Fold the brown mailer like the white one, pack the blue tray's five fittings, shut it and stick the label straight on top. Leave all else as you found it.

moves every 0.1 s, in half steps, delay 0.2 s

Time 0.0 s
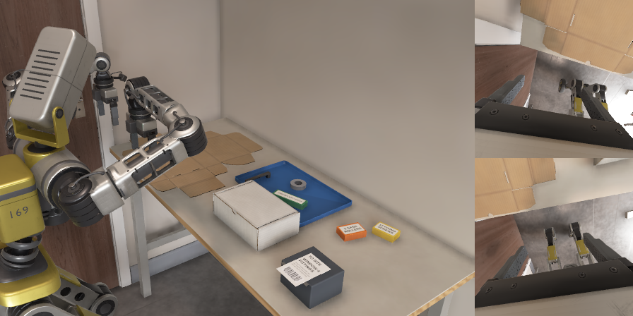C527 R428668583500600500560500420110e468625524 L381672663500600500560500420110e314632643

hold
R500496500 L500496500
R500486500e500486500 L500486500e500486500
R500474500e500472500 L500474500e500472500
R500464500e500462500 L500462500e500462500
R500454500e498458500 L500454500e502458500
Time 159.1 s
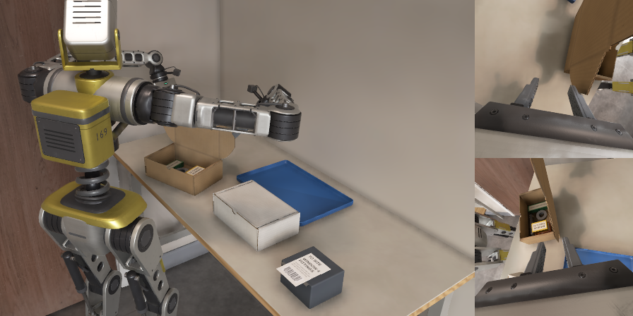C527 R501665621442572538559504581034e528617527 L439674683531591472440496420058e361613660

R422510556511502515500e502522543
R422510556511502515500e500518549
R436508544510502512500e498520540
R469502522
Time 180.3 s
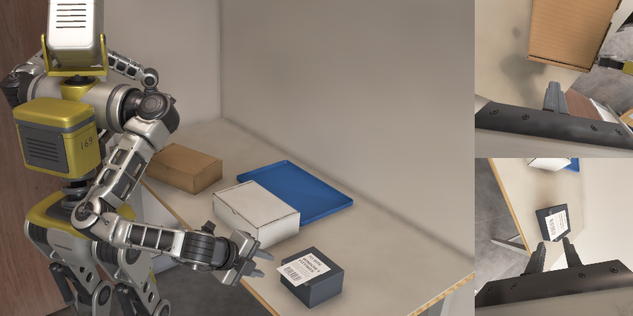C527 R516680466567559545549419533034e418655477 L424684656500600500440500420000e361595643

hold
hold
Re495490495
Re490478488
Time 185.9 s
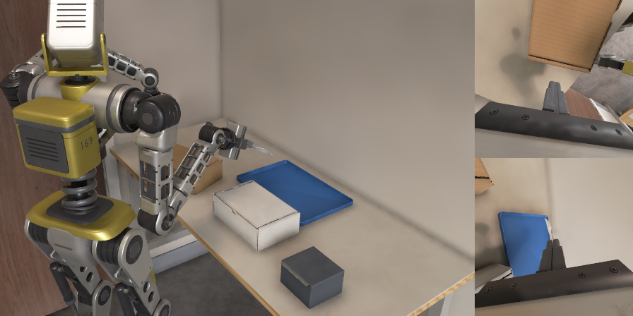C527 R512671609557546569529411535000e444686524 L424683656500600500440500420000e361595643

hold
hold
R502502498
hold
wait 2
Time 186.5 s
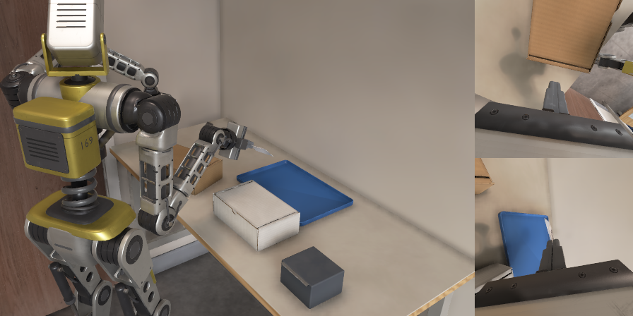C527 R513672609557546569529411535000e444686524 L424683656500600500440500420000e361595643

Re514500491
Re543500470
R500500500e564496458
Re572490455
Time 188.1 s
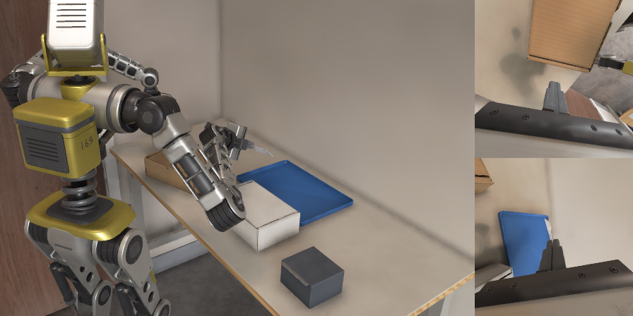C527 R513672609557546569529411535000e492668503 L424683656500600500440500420000e361595643

R412506531505496497500
R399506535505494497500
R399504535
R402506533502496498500
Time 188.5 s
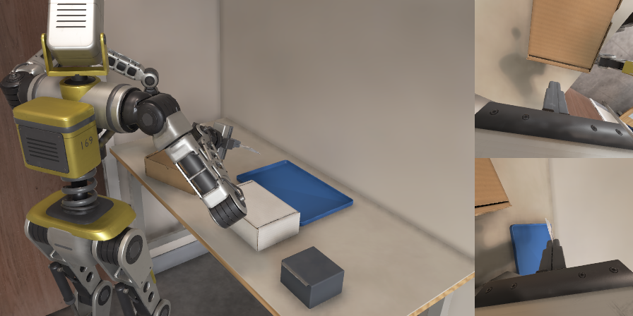C527 R499673614556543571527410534000e493669509 L424683656500600500440500420000e362595643

R402510529503496496500
R405512524502496498500
R404514522502498498500
R404518520502500498500
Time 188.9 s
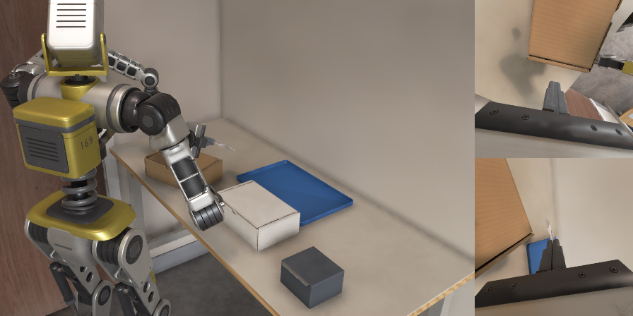C527 R477674621555541573524409533000e479680521 L424683656500600500440500420000e362595643

R403520517504500499500e444516534
R405522516e465508542
R424528511502498498500e482502537
R458536504e501500516
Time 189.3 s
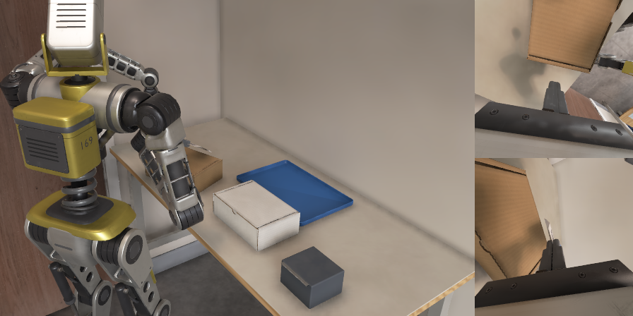C527 R455678625555538574523408531000e464685529 L424683656500600500440500420000e362595643

R483540495e512498500
R492542488e515496495
R493540486e513496495
R490538488e511498496
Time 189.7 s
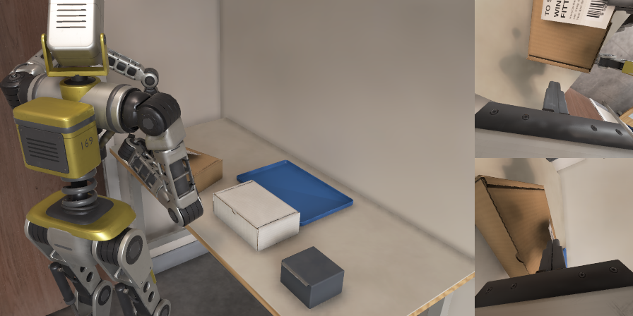C527 R447686625555537575522407530000e463685533 L424683656500600500440500420000e361595643

R494528491e510498502
R497514495e507498504
hold
hold
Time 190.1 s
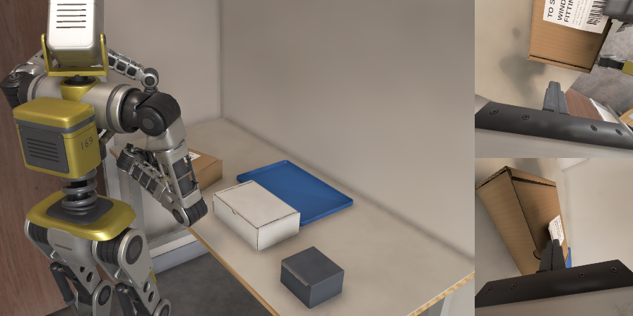C527 R445693623555537575522407530000e466685533 L424684656500600500440500420000e361595643

hold
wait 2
R498498500
hold
hold
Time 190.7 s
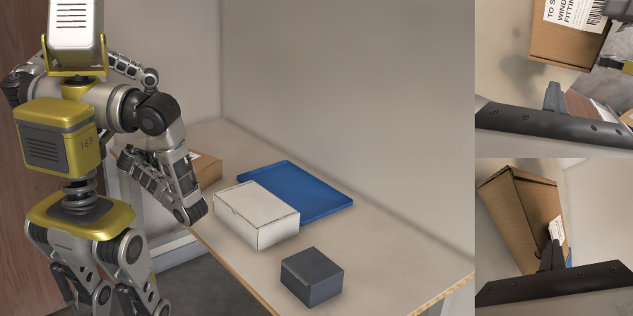C527 R445693623555537575522407530000e466684533 L424683656500600500440500420000e361595643

hold
L540506484
L578510465
L595512456e586522478
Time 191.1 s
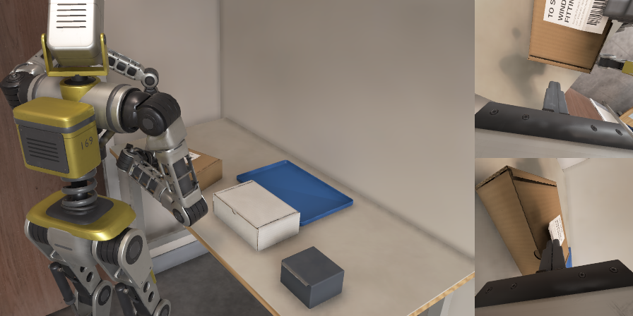C527 R445693623555537575522407530000e466685533 L425684655500600500441500420000e361595643

L592512457e587520471
L592514459e584528466
L587516462e579534463
L565530470e557544471
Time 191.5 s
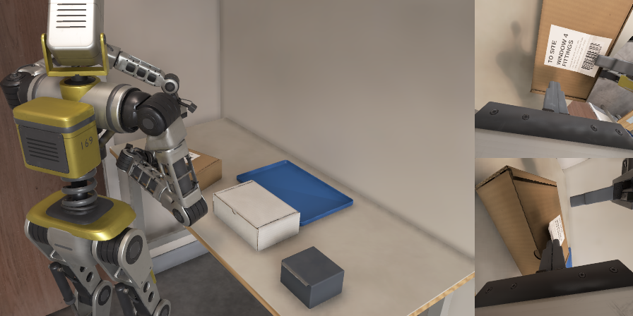C527 R445693623555537575522407530000e466684533 L445686646500600500440500420000e379600639

L538544481e530554484
L516540493
L504530499
L500522502
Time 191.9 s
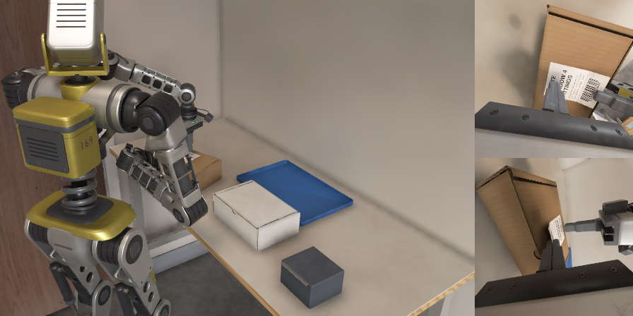C527 R445693623555537575522407530000e466684533 L458694640500600500440499420000e391609632

L500516500
L500516502
L498512500
L496500497
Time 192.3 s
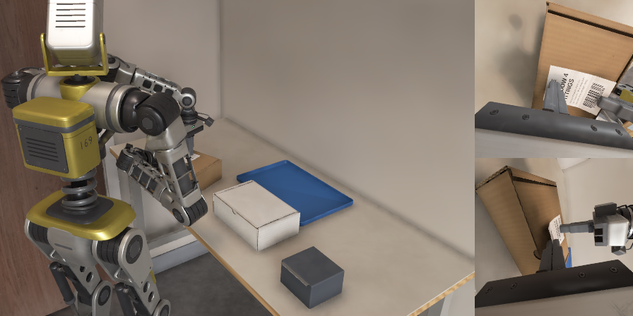C527 R445693623555537575522407530000e466684533 L458696640500600500440500420000e392613632

L490486488
L477484471
L469492461
L476508469
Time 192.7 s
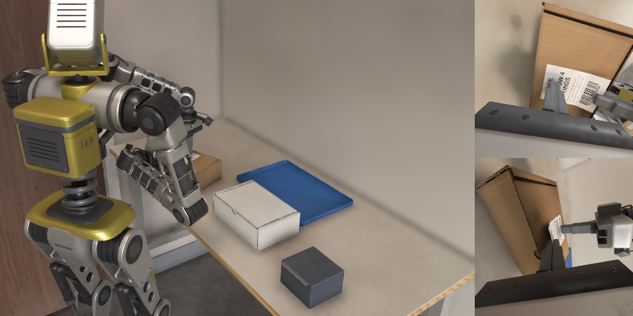C527 R445693623555537575522407530000e466684533 L456695638500600500440500420000e391611633

L489518485
L497520495e507508497
R500498500500500500512 L498518500e507502495
Le504510499
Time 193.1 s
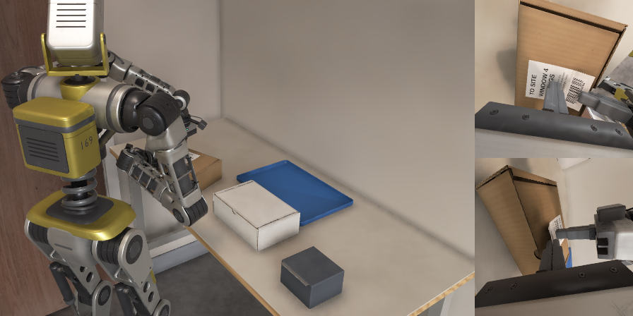C527 R445693623555538575522407530000e466684533 L452696633500600500440500420000e388609635

L498516500
hold
hold
Re510500512
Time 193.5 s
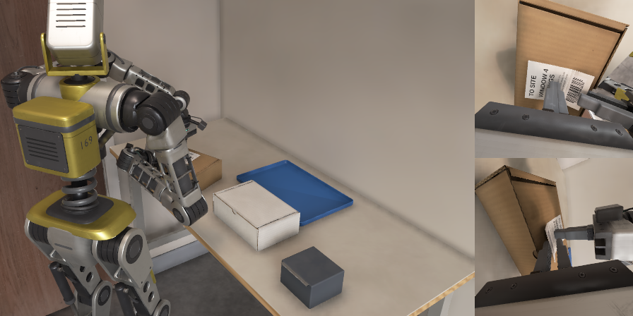C527 R445693623555537575522407530012e466684533 L452696633500600500440500420000e388608635

Re520496524
Re523492527
R502498500
R500496498
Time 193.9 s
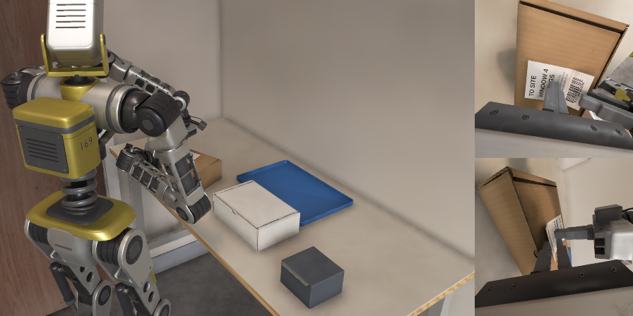C527 R445693623555537575522407530012e468684535 L452697633501600500440501420000e388609635

R495496495e499500504
R492496490e498500502
R487496483e493502495
R482496476e490504490
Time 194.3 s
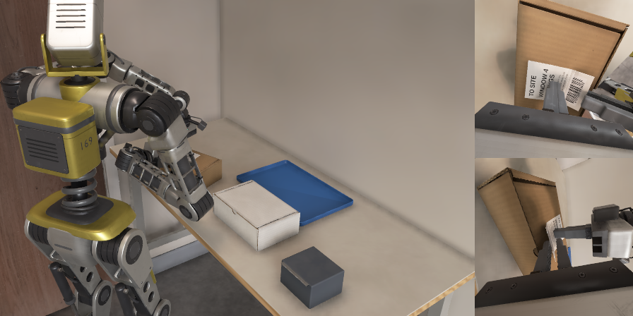C527 R444692622555537575522407530012e470683537 L452697633501600500440501420000e388609635

R485498481
hold
hold
hold
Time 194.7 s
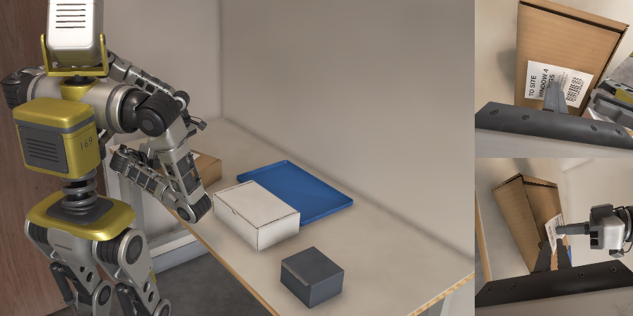C527 R441691617555538575522407530012e469684536 L452697633501600500440501420000e388609635

hold
hold
R504502503
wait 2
R500500502
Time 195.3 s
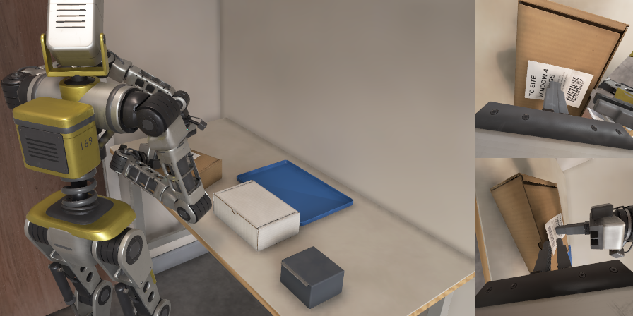C527 R441691618555537575522407530012e469684536 L452697633501600500440501420000e388609635

hold
R513498496497500504500
R549492479486502509500
R580486465476502516528
R591482461471500521500e575472464
R594484470469500524540e576466475 L498510498
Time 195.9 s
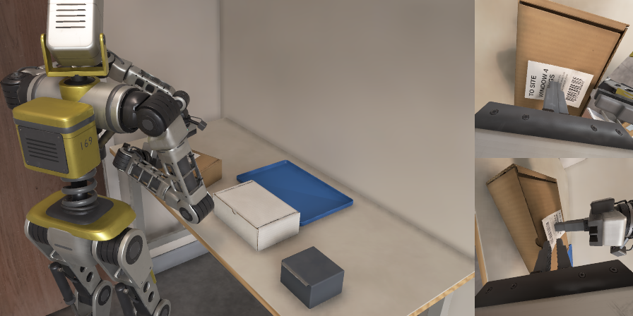C527 R446690616554543572525410534012e472683533 L452697633501600500440501420000e388609635

R596484489462500527540 L495496495
R596486499457500530500 L489484485
R593484492455500532500 L479484471e489470504
R595484482454500534500 L471496460
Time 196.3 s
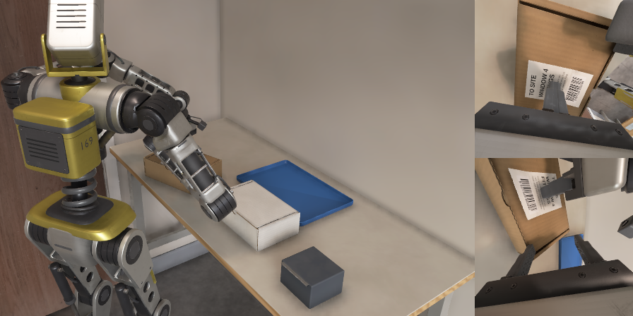C527 R467687610544568559540427555080e488676528 L452696632500600500440500420000e388608635

R595484484454500534500e566440517 L478510469
R586482491459500531500e571426520 L490518488
R552486494476500520500e544450513 L496520497
R515496497e514484503 L500518498
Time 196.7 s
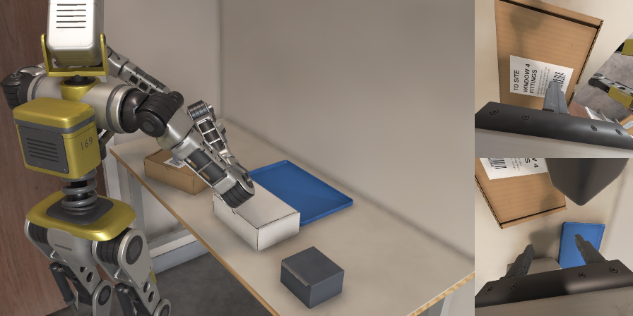C527 R488683607524592531554461574080e501666531 L447695625500600500440500420000e385604636

hold
hold
hold
hold
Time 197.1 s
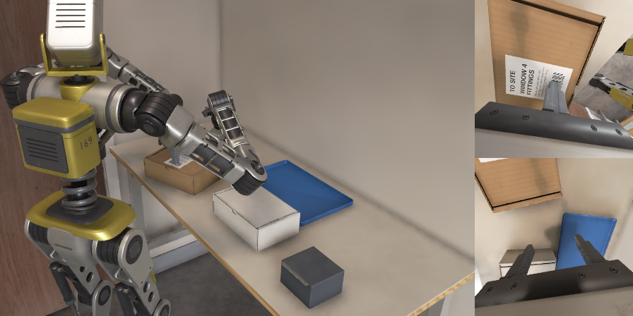C527 R495681606515597521557474578080e507659533 L447697625501600501440501420000e386604636

hold
R500502500
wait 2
L498482498
L496450501
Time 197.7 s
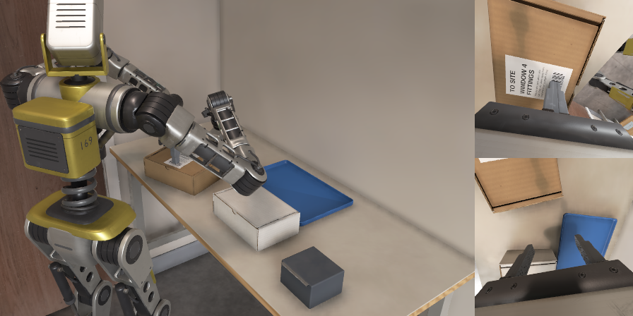C527 R495681606516597521557474578080e507659533 L447697625500600501440501420000e386604636

L486434520502500498500
L470444539505500497540e456456514
L454464558505500497540e444462517
L443480572505500495540
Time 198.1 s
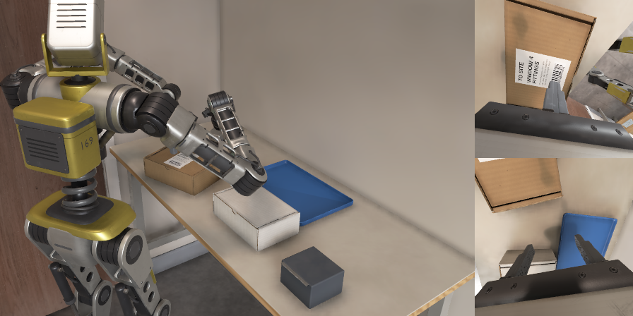C527 R495681606515597521557474578080e507659533 L444687628501600501440502420000e382599637

L435488581507500493540
R498500500 L430488586509500494500
L430488584509500496500e424486511
L435488581509500496500
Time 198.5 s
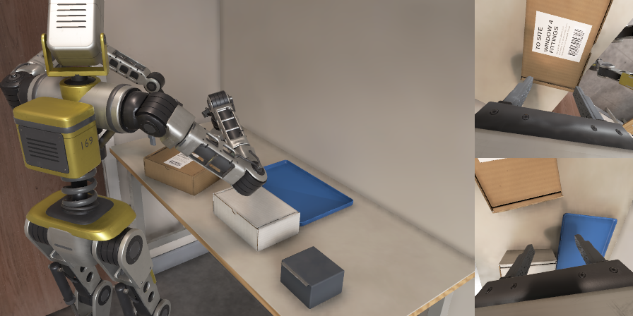C527 R495681606515597521557474578080e507659533 L431682644505600507441508420080e367593642

L438488577507500495500
L445490569507500495500e429516506
L467494542e454520505
Le485508501
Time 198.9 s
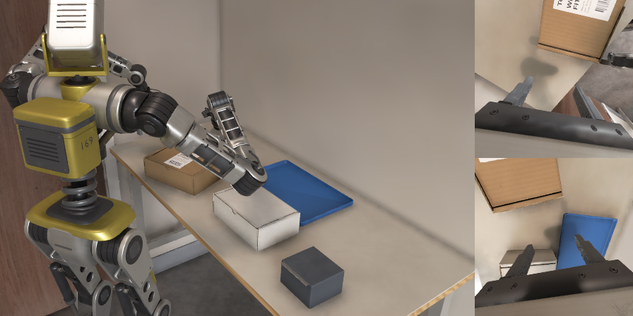C527 R495681606515597521557474578080e507659533 L417679662510599512441516421080e350592644

L500500500
hold
L500500500
hold
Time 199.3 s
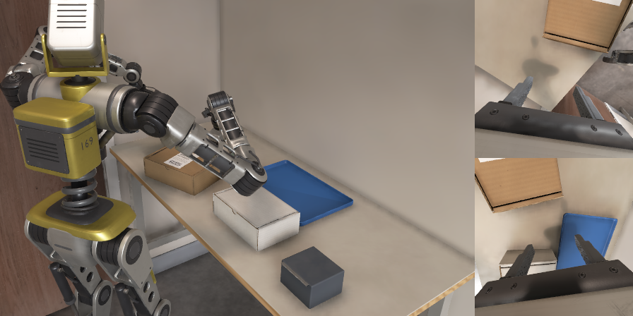C527 R495681606515597521557474578080e507659533 L414679665510599514441517421080e345594645

hold
hold
hold
hold
